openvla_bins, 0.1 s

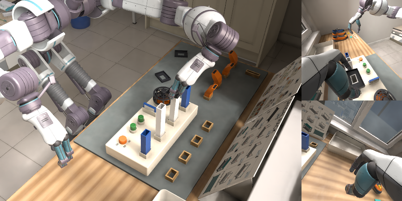R -289 164 1057, -2 73 68, 67 51 -54, 45, tips 22 26 153, 30 90 155, 6 91 155. L 103 -45 1252, -27 51 82, 56 -61 56, 44, tips 23 -13 153, 21 -100 155, 9 -56 79. Base. Camera 1077, 1 -73 -68

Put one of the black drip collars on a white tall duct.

128 128 128 128 128 128 96 128 128 128 128 128 128 128 128 128 128 131 131 127 125 131 63 128 128 128 128 128 128 128 128 128 128 128 128
